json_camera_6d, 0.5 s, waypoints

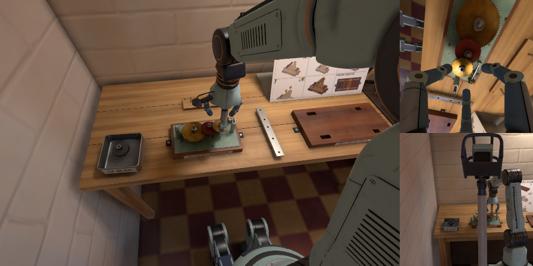R 71 -51 596, -1 55 83, 4 -83 55, 64, tips 0 -39 147, 35 20 147, -35 20 147. Base. Camera 575, 0 -56 -83
{"arm": {"position": [0.071, -0.051, 0.596], "rotation": [-0.999, -0.037, 0.018, 0.041, -0.834, 0.551], "gripper": 0.064, "thumb": [0.000, -0.039, 0.147], "index": [0.035, 0.020, 0.147], "middle": [-0.035, 0.020, 0.147]}, "base": [0.000, 0.000, 0.000]}

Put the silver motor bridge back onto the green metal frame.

{"arm": {"position": [0.167, -0.074, 0.570], "rotation": [-0.646, 0.637, -0.421, -0.764, -0.543, 0.349], "gripper": 0.055, "thumb": [0.000, -0.036, 0.147], "index": [0.032, 0.018, 0.147], "middle": [-0.031, 0.019, 0.146]}, "base": [0.000, 0.000, 0.000]}
